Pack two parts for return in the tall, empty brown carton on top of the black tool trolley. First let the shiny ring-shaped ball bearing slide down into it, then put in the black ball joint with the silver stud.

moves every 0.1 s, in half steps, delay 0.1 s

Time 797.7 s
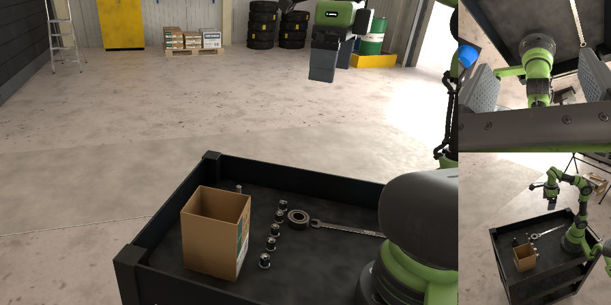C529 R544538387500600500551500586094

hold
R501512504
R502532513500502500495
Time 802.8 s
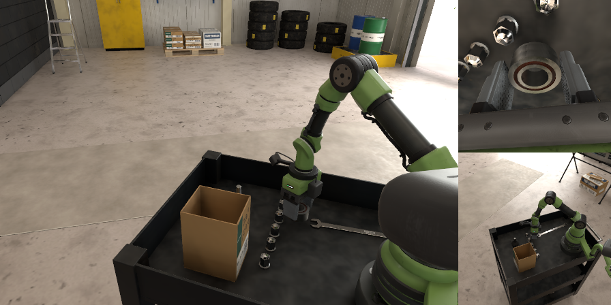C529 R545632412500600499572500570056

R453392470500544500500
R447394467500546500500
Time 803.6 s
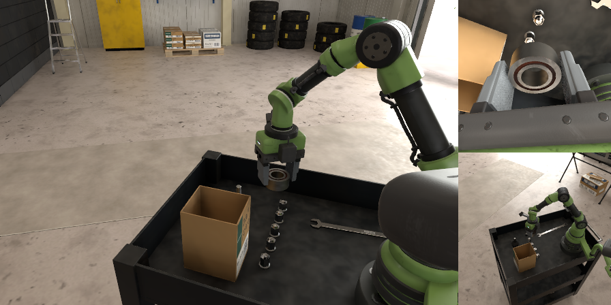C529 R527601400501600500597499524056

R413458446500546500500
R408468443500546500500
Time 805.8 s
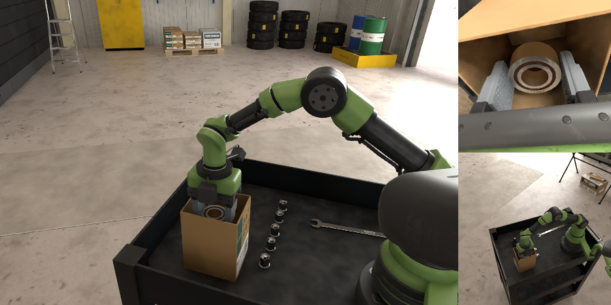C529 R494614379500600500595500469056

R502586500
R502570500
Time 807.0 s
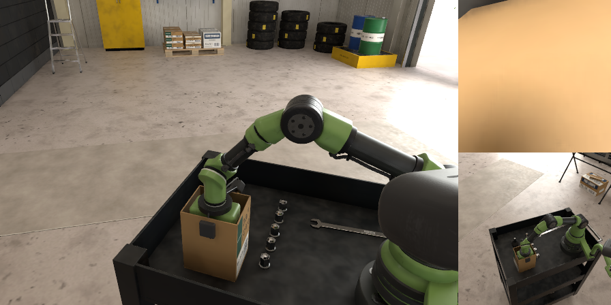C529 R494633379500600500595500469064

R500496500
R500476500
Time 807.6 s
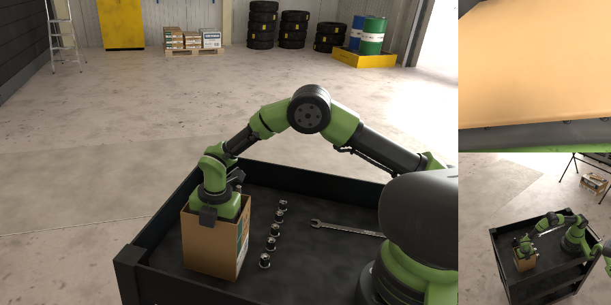C529 R494624379499600500595500469064

R500368500
R500386500
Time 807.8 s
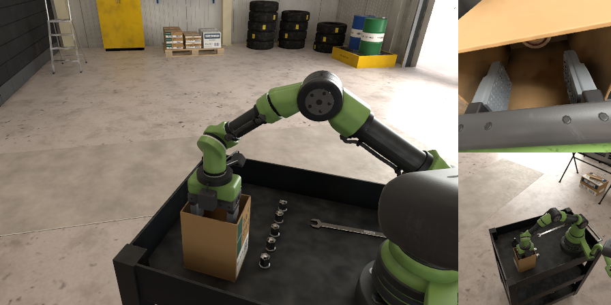C529 R494613379499600500595501469064

R500410500
R500446500
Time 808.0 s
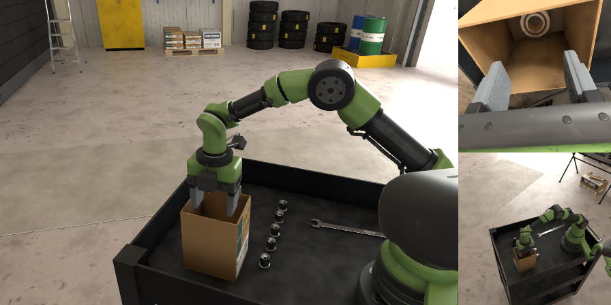C529 R494603379499600500595501469064

R500472500
hold
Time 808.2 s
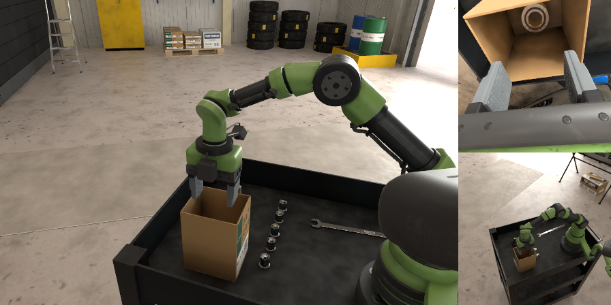C529 R494599379500600500595500469064

R500498500
hold
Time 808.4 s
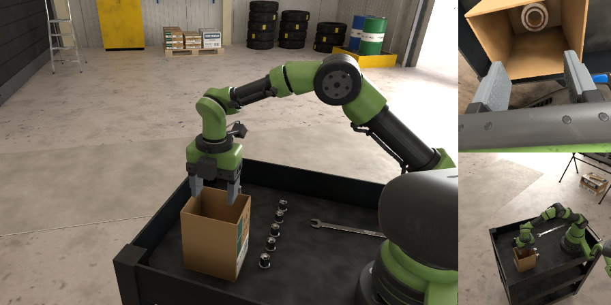C529 R494598379500600500595500469064

hold
R506492520500500498497
R514486544
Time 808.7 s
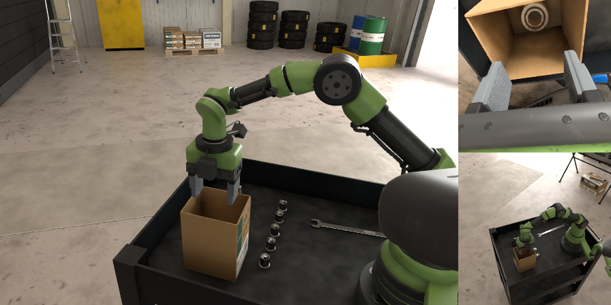C529 R494598379500600500595500469063

R523486578500500498496
R532492604500500500490
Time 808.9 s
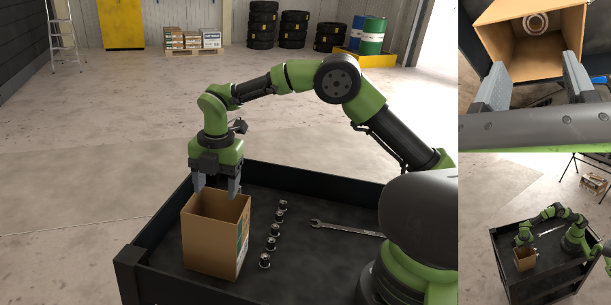C529 R495597384500600500595500469056

R538502624
R543510631500498500496
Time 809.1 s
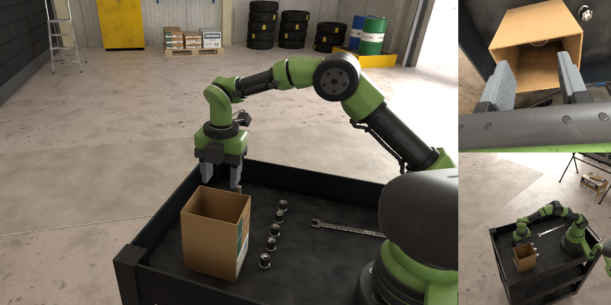C529 R498596392500600500595500469051

R541530629
R539550622
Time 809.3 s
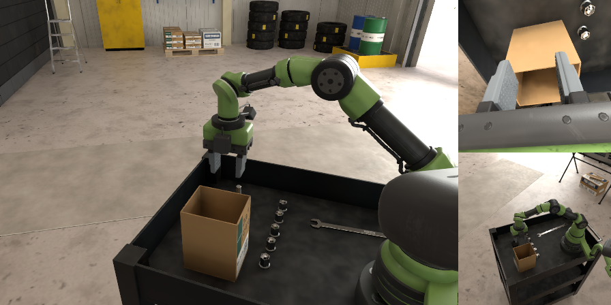C529 R501597403500600499595500469047

R534576607
R529594588
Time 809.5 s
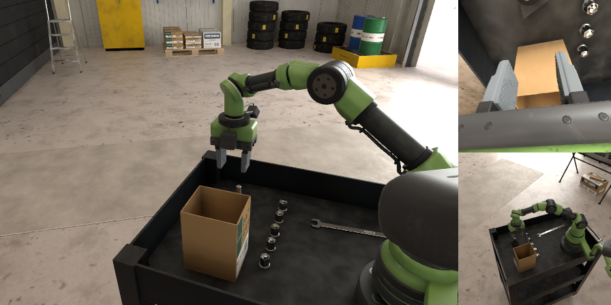C529 R504602413501600499595499469047

R520594561
R513580537
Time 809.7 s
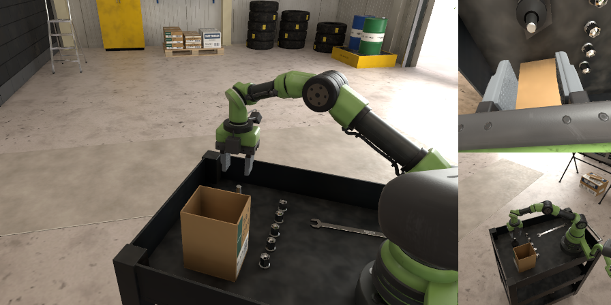C529 R507609421501600499595499469047

R506552520
hold
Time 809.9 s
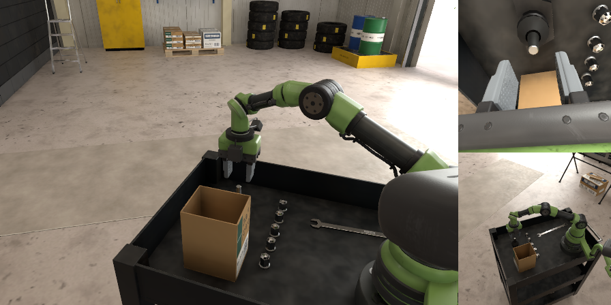C529 R508616423501600499595499469047

R500510502
hold
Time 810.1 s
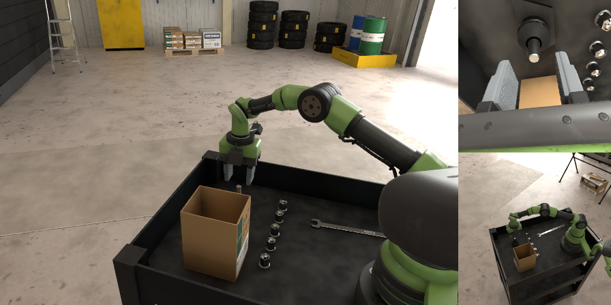C529 R508618424501600500595499469047

hold
R500500500
